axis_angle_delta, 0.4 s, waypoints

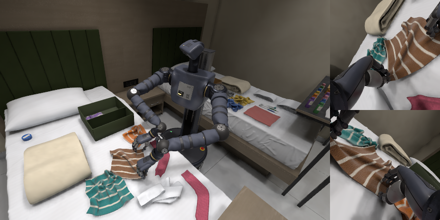R 548 -53 600, 23 -15 -96, 81 -52 27, 33, tips 15 23 124, 21 71 125, 4 71 125, -13 72 122, -27 74 109. L 671 107 637, 7 8 -99, -74 67 1, 0, tips 17 -39 125, 22 -53 126, 5 -49 126, -13 -47 122, -28 -49 110. Base. Camera 1055 478 1437, -68 -47 -56, -60 79 7

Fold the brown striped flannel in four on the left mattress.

right position: -1.2 0.9 0.0; rotation: 0.53 0.51 0.67 0.1; gripper: 3.4; thumb: 0.0 -0.1 0.0; index: 0.0 0.0 0.0; middle: 0.0 0.0 0.0; ring: 0.0 0.0 0.0; little: 0.0 0.0 0.0
left position: 0.1 0.0 0.1; rotation: -0.65 -0.76 -0.05 0.7; thumb: 0.4 -4.4 -2.5; index: -0.5 2.8 -1.4; middle: 0.0 1.2 -0.7; ring: 0.0 0.0 0.0; little: 0.0 -0.1 0.0
base: 0.1 0.0 0.0
